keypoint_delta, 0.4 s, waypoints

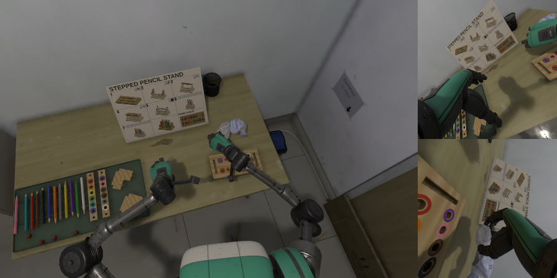R 63 1104 540, 20 64 74, -96 -1 27, 46, tips 15 15 124, 24 77 125, 6 76 125, -10 41 57, -22 41 52. L -143 981 314, 0 100 0, 27 0 -96, 96, tips 15 12 123, 21 -106 124, 4 -106 125, -13 -107 122, -28 -104 102. Base. Camera 1937, 1 90 44, 100 -1 0

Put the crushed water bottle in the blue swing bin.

R540480482496495502532480509t501512498i499494499m500495499r499501499l500501499 L500500500500500500500500500 B500500500
